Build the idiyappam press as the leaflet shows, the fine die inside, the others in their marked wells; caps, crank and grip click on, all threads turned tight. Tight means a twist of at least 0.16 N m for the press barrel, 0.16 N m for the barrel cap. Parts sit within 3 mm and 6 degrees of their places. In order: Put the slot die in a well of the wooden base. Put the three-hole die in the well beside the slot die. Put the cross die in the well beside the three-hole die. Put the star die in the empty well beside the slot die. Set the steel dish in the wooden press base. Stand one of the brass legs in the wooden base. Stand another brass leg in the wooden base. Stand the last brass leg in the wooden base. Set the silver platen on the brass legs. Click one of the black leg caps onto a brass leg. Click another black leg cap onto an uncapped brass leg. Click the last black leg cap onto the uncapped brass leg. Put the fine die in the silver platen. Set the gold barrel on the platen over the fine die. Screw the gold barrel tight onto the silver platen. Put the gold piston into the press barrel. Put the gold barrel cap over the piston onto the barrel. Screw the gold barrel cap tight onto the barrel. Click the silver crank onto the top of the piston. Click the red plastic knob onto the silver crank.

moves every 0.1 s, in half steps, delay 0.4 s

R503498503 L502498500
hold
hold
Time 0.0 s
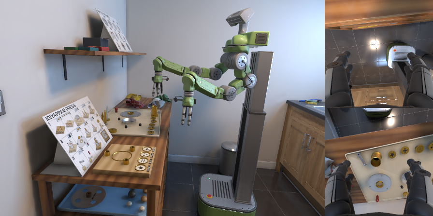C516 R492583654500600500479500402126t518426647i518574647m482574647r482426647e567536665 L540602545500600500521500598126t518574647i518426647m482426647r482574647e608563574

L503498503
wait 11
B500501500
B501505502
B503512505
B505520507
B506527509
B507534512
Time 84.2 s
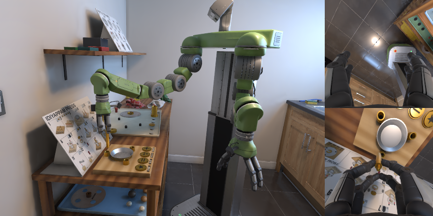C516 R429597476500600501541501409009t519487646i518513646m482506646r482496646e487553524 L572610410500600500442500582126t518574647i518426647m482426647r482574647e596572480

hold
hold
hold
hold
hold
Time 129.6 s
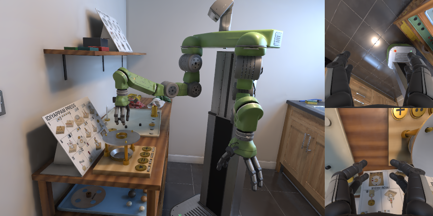C516 R444598521500600499488499401052t519466646i518534647m482534647r482466647e510556553 L572610411500600500442500582126t518574647i518426647m482426647r482574647e596572479

R486534605
R486538605502498502500
R484538606
R485540603502498500500
R485538599502498500500
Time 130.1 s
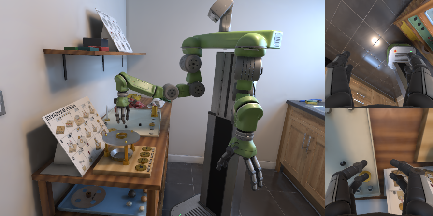C516 R439607549500600499490499401052t519466646i518534647m482534647r482466647e513562564 L572610411500600500442500582126t518574647i518426647m482426647r482574647e596572479

R486538593
R489532576
R494524552
R498514529
R500504512
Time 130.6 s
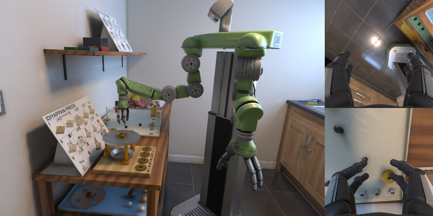C516 R435618575500600499491499400052t519466646i518534647m482534647r482466647e511566572 L572610411500600500442500582126t518574647i518426647m482426647r482574647e596572479

hold
hold
hold
hold
R502498500
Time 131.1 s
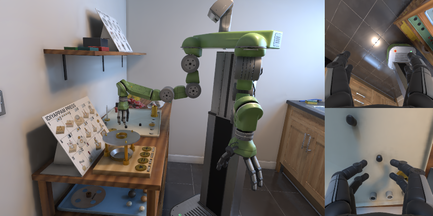C516 R433622585500600500491500400052t519466646i518534647m482534647r482466647e509568575 L572610411500600500442500582126t518574647i518426647m482426647r482574647e596572479

R502498498
hold
hold
hold
hold
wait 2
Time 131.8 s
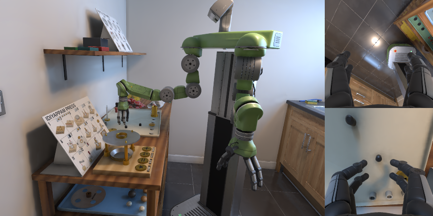C516 R433622585500600500491500400052t519466646i518534647m482534647r482466647e509568575 L572610411500600500442500582126t518574647i518426647m482426647r482574647e596572479

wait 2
Rt500504500i500495500m500495500r500504500
R502502500t500505500r500505500e502494500
R504516499i500495500m500495500
R504530499t500505500i500495500m500495500r500505500
R502536502t500505500i500495500m500495500r500505500
R500528502t500505500i500495500m500495500r500505500
R502516502t500505500i500495500m500495500r500505500
R502504500500498502500t500505500i500495500m500495500r500505500
Rt500505500i500495500m500495500r500505500
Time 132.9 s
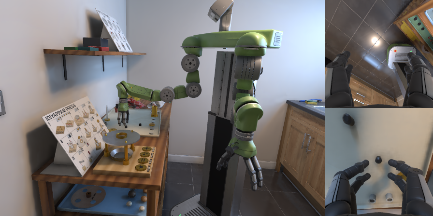C516 R434626585500600500491500400042t519471647i518529647m482529647r482471647e510569575 L572610411500600500442500582126t518574647i518426647m482426647r482574647e596572479

Rt500505500i500495500m500495500r500505500
Rt500505500i500495500m500495500r500505500
Rt500505500i500495500m500495500r500505500
Rt500505500i500495500m500495500r500505500
Rt500505500i500495500m500495500r500505500
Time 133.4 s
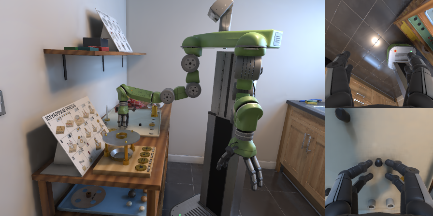C516 R434630585500600500492500400028t519478646i518522647m482522647r482478647e510571575 L571610411500600500442500582126t518574647i518426647m482426647r482574647e596572479

Rt500499500i500499500m500495500r500505500
Rt500499500m500495500r500505500
Ri500500499m500495500r500505500
Rm500495500r500505500
Rm500495500r500505500
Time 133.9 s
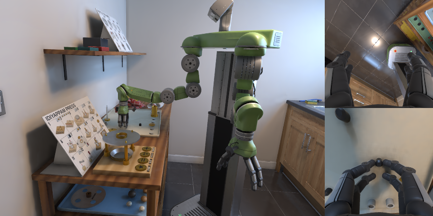C516 R434630585500600500492500400015t519485647i518516647m482515647r482485647e510571575 L571610411500600500442500582126t518574647i518426647m482426647r482574647e596572479

Rm500495500r500505500
Rt500517493i500477490m500479488r500521488
Rt500532482i500458473m500461470r500539470
Rt500540471i500448456m500452451r500548451
Rm500453453r500547454
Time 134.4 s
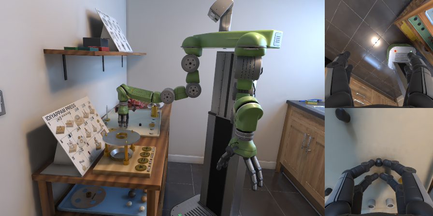C516 R434630585500600500492500400017t519484647i518517647m482508647r482492647e510571575 L572610411500600500442500582126t518574647i518426647m482426647r482574647e596572479

Ri500448456m500453453r500547454
Rt500537474m500453454
R502496500
R501478494
R500460484
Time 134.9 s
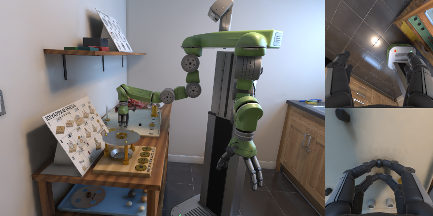C516 R434630585500600500492500400010t519489645i518514645m482504645r482496645e510571575 L572610411500600500442500582126t518574647i518426647m482426647r482574647e596572479

R498442462
R499434438
R498434419
R496438410
R496442406
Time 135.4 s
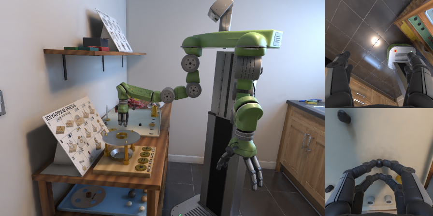C516 R433627584499600500492500400010t519489645i518514646m482504645r482496645e510570574 L571610411500600500442500582126t518574647i518426647m482426647r482574647e596572479

R495448404
R497454401
R497456399
R495460400
R494464398
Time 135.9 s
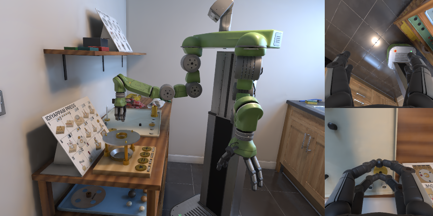C516 R432610563499600500492500400010t519489645i518514646m482504645r482496645e508563568 L572610411500600500442500582126t518574647i518426647m482426647r482574647e596572479

R494468396e471472454
R494472394e470472450
R494476394e470474448
R494478394
R494482394
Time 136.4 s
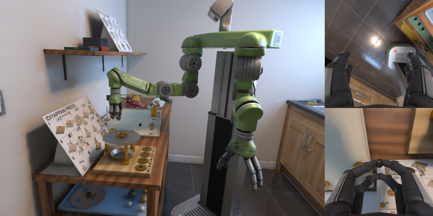C516 R431599536500600501492501400010t519489645i518514646m482504645r482496645e502557558 L572610411500600500442500582126t518574647i518426647m482426647r482574647e596572479

R494486394498500500500
R492488394
R492492394
R493498400
R493502412
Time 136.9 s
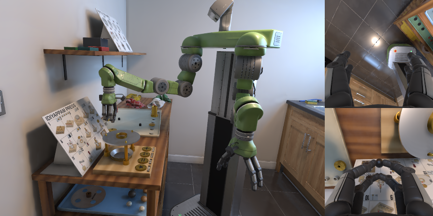C516 R428593507500600501492501400010t519489645i518514646m482504645r482496645e494550543 L572610411500600500442500582126t518574647i518426647m482426647r482574647e596572479

R495504438
R496504462
R500502486t499536475i501448455
R500500498
hold
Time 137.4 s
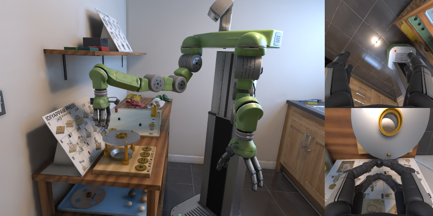C516 R426592480501600501492501400010t519489645i518514646m482504645r482496645e486543527 L572610410500600500442500582126t518574647i518426647m482426647r482574647e596572479

hold
hold
hold
R503498506
hold
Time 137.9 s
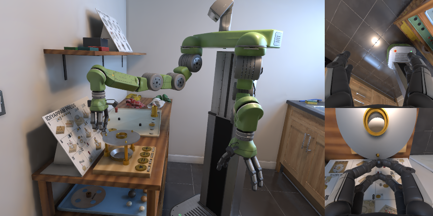C516 R426593475500600500492500400010t518489645i518514645m482504645r482496645e485541523 L572610411500600500442500582126t518574647i518426647m482426647r482574647e596572480

hold
R501500504
hold
hold
hold
hold
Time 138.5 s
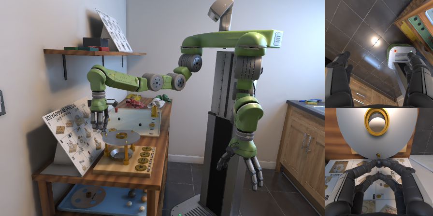C516 R426593475500600500492500400010t518489645i518514645m482504645r482496645e485541524 L572610410500600500442500582126t518574647i518426647m482426647r482574647e596572479

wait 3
R509500503
R515500504
R519502505498500500500
R517502505
R511506504
R505510503
R502516502
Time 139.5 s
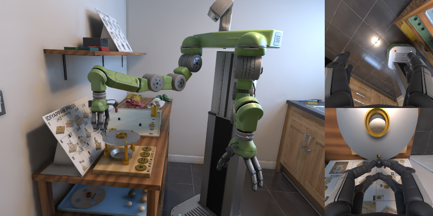C516 R427593475500600500492500400010t518489645i518514645m482504645r482496645e486543524 L572610410500600500442500582126t518574647i518426647m482426647r482574647e596572479

R500516502
R500514502
R503512504
R503508504t501536476i500448454
hold
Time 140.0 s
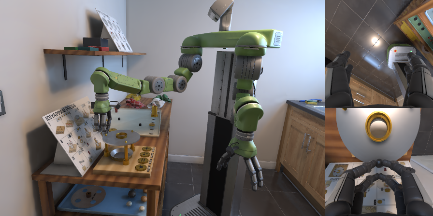C516 R429596476500600499492499400010t518489645i518514645m482504645r482496645e488546525 L572610410500600500442500582126t518574647i518426647m482426647r482574647e596572479

hold
hold
R502510502
R502520502
R503528504
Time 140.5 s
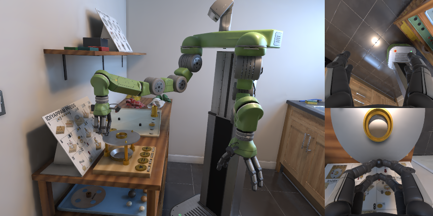C516 R429599476500600499492499400010t519489645i518514645m482504645r482496645e488547525 L572610410500600500442500582126t518574647i518426647m482426647r482574647e596572479

R503534506
R501536506t499537473i500449458
R501536506
R503538506
R503536506
